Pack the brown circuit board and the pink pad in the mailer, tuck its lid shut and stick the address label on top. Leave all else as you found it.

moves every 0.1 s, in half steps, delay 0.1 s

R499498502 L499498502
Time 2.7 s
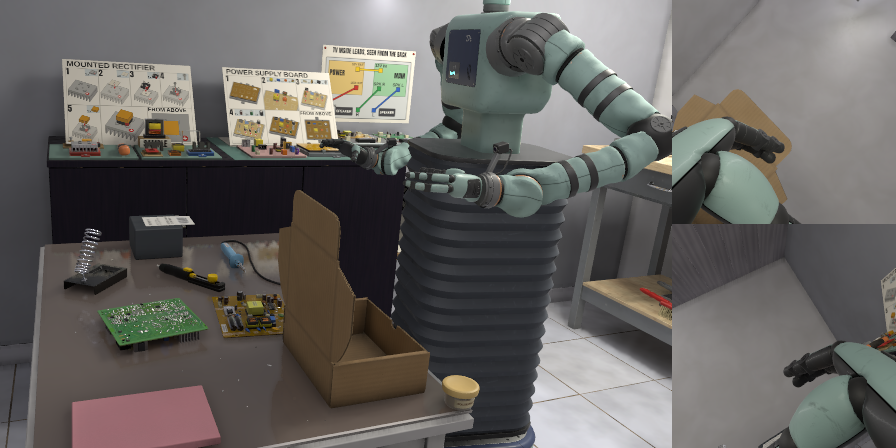C516 R508573682463502407413465535081t513490603i518589604m503590605e600556751 L541556528408494538538502593081t513510603i518411604m503411605e655534551

R496504500504500497500t500506501i500494501m500494500
R489512499512498495500t500511501i500489501m500488500
R483520498521496490500t500511501i500488501m500488500
R479526498528494485500t500512500i500489500m500488500
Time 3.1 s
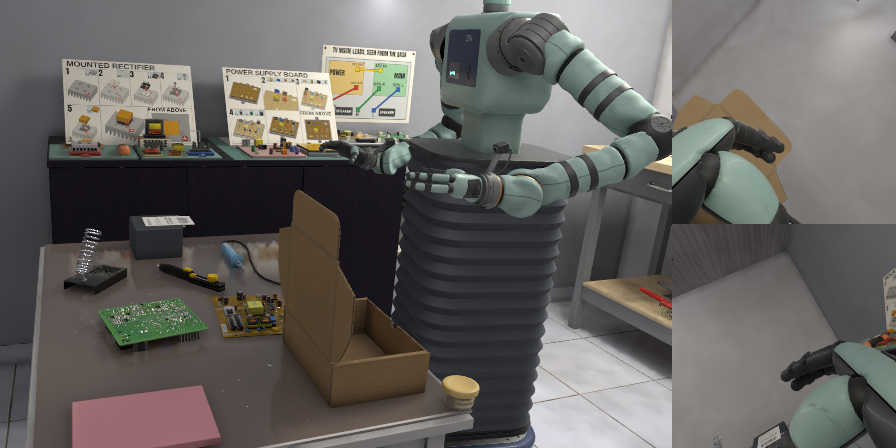C516 R506576682464511407411466530068t513499605i518579606m503580605e598556753 L541556528408494538538502593081t513510603i518411604m503411605e655534551

R476530499532494485500t500511500i500489500m500488500
R474532498533494483500t500504500i500498500m500498500
R475532496533494483500t501516499i500491499m500494499
R475532496533494483500t500504500i500497500m500497500
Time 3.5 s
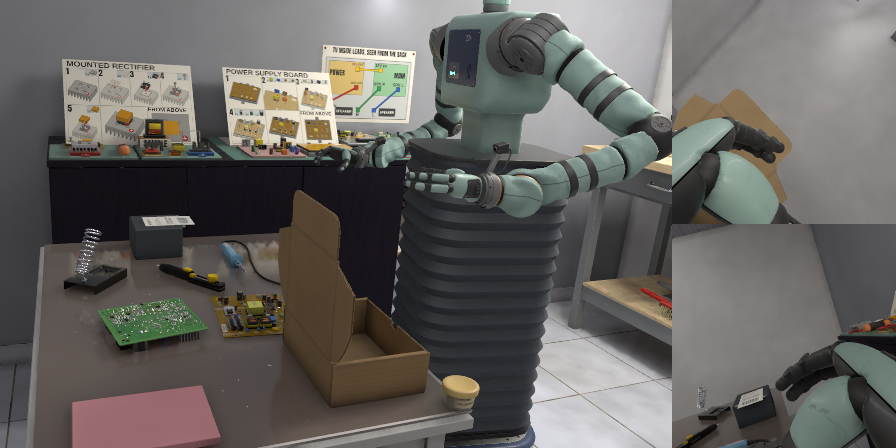C516 R501584681472537412406471518049t513509605i518570606m503572605e592555756 L541556528408494538538502593081t513510603i518411604m503411605e655534551

R475530496533494483500t500510499i500493499m500495499
R475530496533494483500t500497500i500501500m500498500
R475532496533494483500t500497500
R476532494532494485500
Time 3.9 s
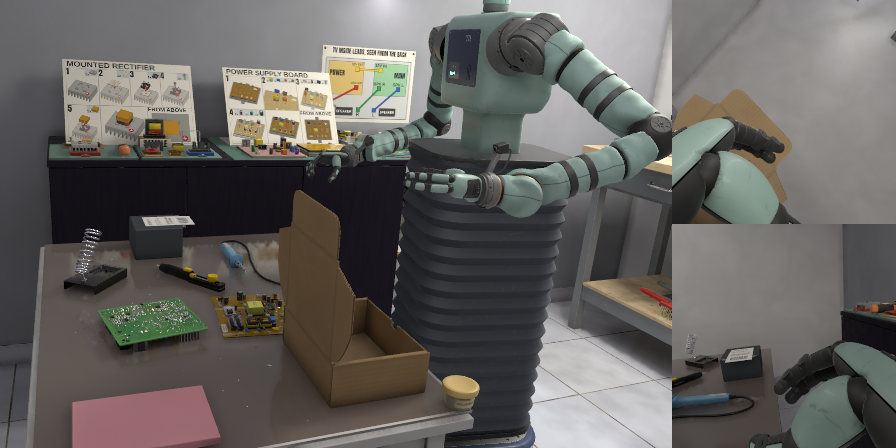C516 R496593681482561423402480507041t513514604i518567605m503567605e582555757 L541556528408494538538502593081t513510603i518411604m503411605e655534551

R474532493532494485500
R473532495533494483500
R475532496533494483500
R476532494533492483500
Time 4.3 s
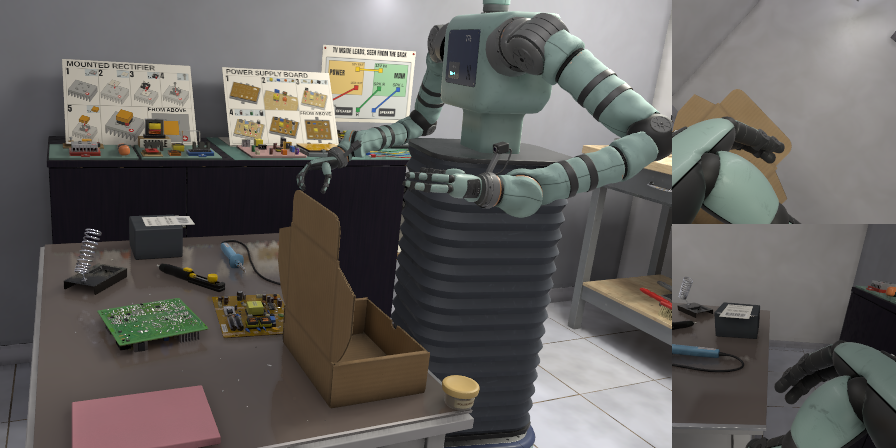C516 R490601680494580440400491499043t513512604i518568605m503567605e570556755 L541556528408494538538502593081t513510603i518411604m503411605e655534551

R478528495530494486500
R484520496523496490500
R490510497514498494500 L500496500
hold
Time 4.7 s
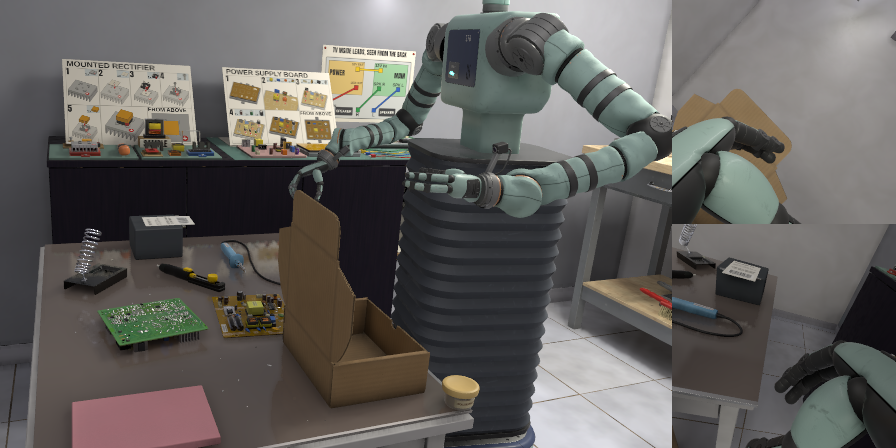C516 R487607679502589454400500495043t513512604i518568605m503567605e561556752 L541556528408494538538502593081t513510603i518411604m503411605e655534551

R500498500
hold
hold
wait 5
B502505502
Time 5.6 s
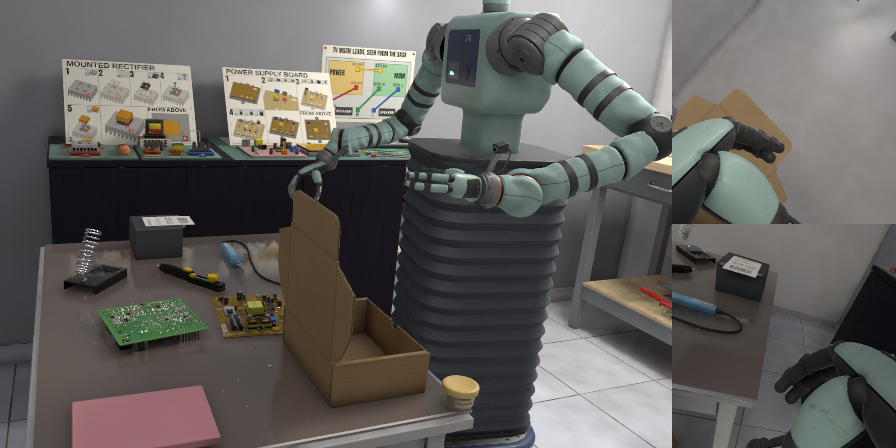C516 R487607679502589455400500495043t513512604i518568605m503567605e561557752 L541556528408494538538502593081t513510603i518411604m503411605e655534551

B506514505
B510523509
B513532512
B516540515
